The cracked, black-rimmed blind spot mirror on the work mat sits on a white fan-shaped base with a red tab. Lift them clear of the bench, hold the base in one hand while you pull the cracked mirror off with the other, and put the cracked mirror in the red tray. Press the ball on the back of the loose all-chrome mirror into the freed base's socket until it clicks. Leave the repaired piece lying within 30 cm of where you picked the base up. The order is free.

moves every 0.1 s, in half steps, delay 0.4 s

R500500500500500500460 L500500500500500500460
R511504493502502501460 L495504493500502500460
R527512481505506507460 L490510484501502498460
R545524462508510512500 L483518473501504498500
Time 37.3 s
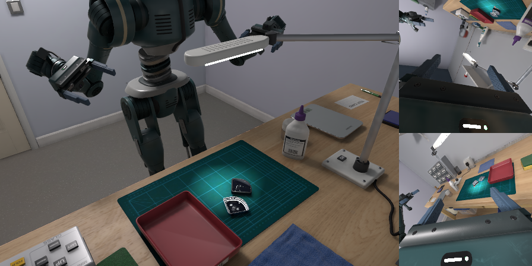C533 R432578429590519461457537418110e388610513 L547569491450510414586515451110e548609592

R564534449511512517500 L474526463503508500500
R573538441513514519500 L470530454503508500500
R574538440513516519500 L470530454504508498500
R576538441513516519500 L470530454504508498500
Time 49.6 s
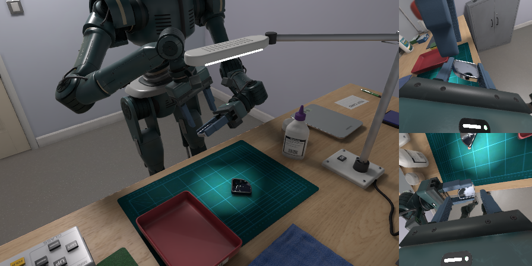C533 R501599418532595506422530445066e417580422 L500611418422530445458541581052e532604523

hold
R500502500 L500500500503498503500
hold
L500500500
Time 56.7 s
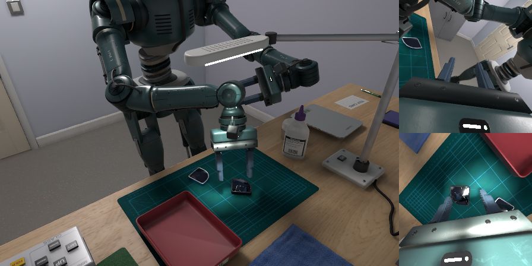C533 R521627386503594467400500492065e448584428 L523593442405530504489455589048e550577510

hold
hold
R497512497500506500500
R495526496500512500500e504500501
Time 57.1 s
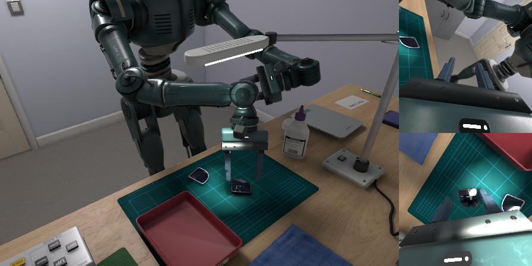C533 R525626384498594466400500505065e456578428 L524592442405530506491454588048e550574509

R495534496502512501500e504496501
R497532497500510500500e506500502
R498526499
R500518500
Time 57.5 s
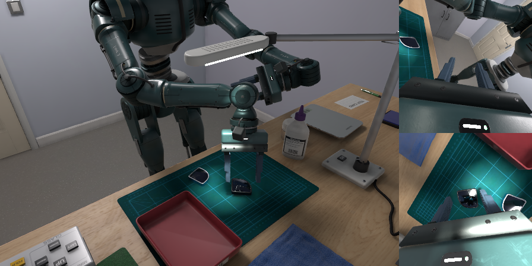C533 R525628383498594466400500508065e456579428 L524592442405530506491454588048e550575509

hold
hold
R498500499500500500460
R498500499500500500460
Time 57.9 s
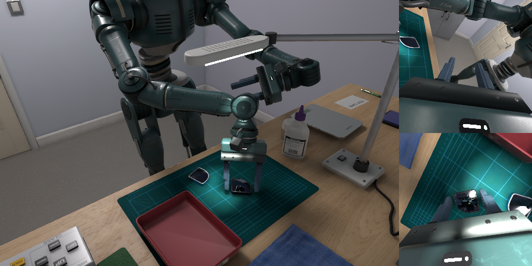C533 R524634383495594466401500514065e457579429 L524592442405530506491454588048e550575509

R500500500500500500460
R500500500500500500460
R500500500500500500490
R500500500500500500490
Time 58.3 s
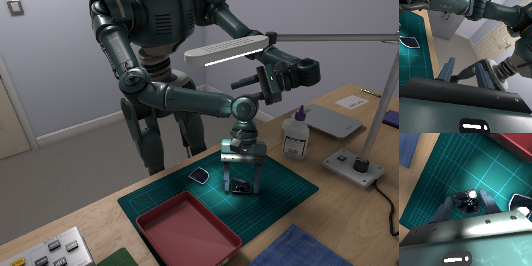C533 R524635383495594466401500514059e457579429 L524592442405530506491454588048e550575509

R500500500500500500490
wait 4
R500484500
R499466502 L497500500
R498452506500494497500 L493500499
R495448512500488494500 L492502501
R490454521499480489500 L492502501
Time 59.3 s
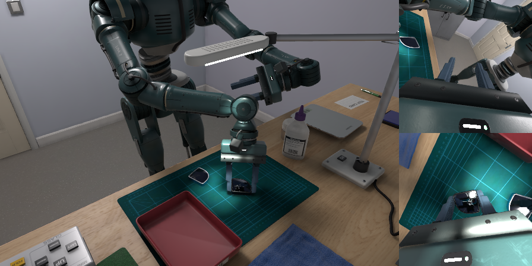C533 R524635383495594466401500514052e457579429 L524592442405530506491454588048e550575509

R487466528499472483500 L493502499
R484472534497468482500 L493502499
R486472535497468482500 L490502499
R486472535497466482500 L493500499e505500504
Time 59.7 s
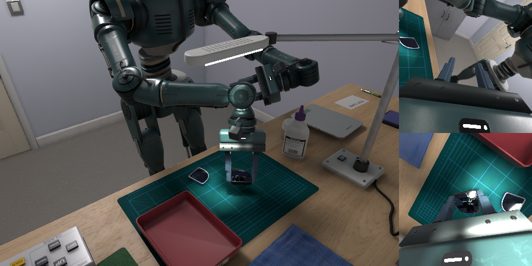C533 R524626384499594466400503509052e453577426 L522592442405530506491454588048e550576510

R486472535497466482500 L493500499e507498504
R486472535497468482500 L493500499
R486472535497468482500 L492502501
R488472537497468482500 L493502499
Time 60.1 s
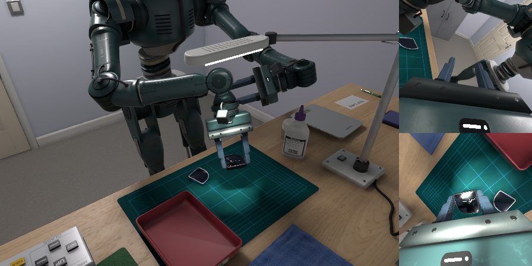C533 R521619391520592465402516486052e437579423 L521593442405530506491454588048e549577510

R486472538497468482500 L493502499
R485472537497466482500 L492500501
R485470537498466480500 L492500501
R485470540498468480500 L494502500
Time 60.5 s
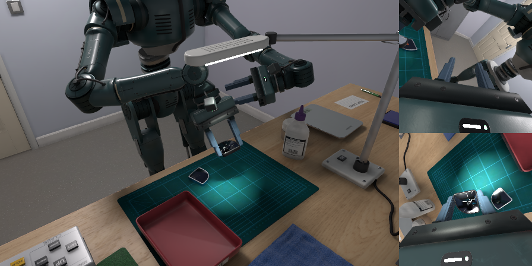C533 R518612399540587470412528462052e423580422 L519593442405530506491454588048e550577511

R483470538497468482500 L493502499
R483470538497468482500 L493502499
R482470540497466482500 L492500501
R482470540497466482500 L492500501
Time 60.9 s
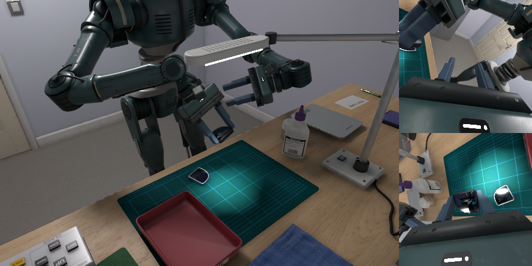C533 R515606408559579481429538440052e409578423 L517593442405530506491454588048e550579511

R482470540497468482500 L493502499
R482470540497468482500 L493502499
R482472540497466482500 L493500499
R482470540497466482500 L493502499
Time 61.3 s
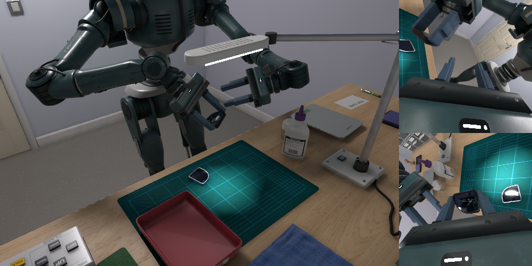C533 R511599416572569495452545424052e398574425 L516593442405530506491454588048e549580512

R481472541497468482500 L492502501
R484476541497470482500 L492502501
R491484539497472485500 L493502499
R504502535498480490500 L494500498
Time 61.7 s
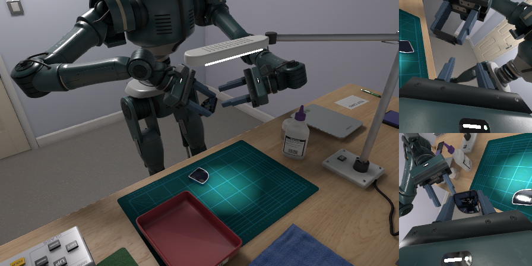C533 R507592425580559513479547415052e389569427 L514594442405530506491454588048e549580512

R515516526 L496500499
R511514515501496498500
hold
R500500500500500500500
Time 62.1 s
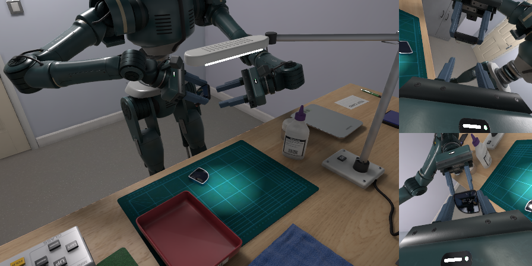C533 R504587434582549530505546411052e385568429 L512594442405530506491454588048e548581512

L500500500
hold
hold
L494500500
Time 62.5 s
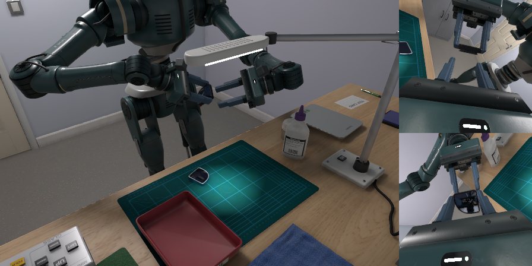C533 R506589438582547534510546412052e387571429 L512594442405530506491454588048e548582512

L490498499
L490498499
L489498501500500497500
L489500501
L490500499500498500500
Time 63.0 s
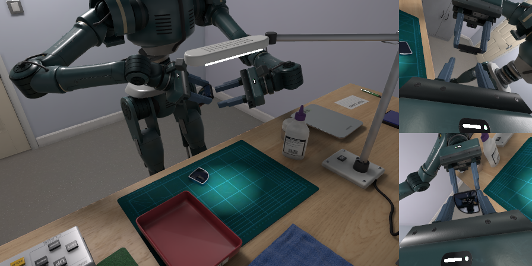C533 R506589438582547534510546412052e387571429 L511594442405530506491454588048e548582512

L490498499
L490498499
L490498499
L491498498
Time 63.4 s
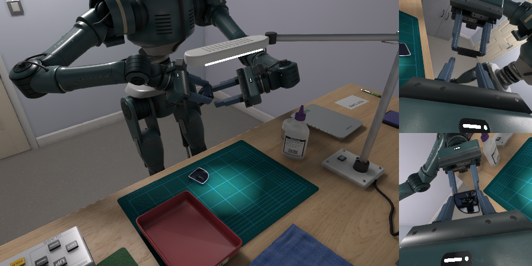C533 R506589438582547534510546412052e387571429 L509594442405531506490454588048e548583513

L490500497
L490500497
L490498497
L491498498
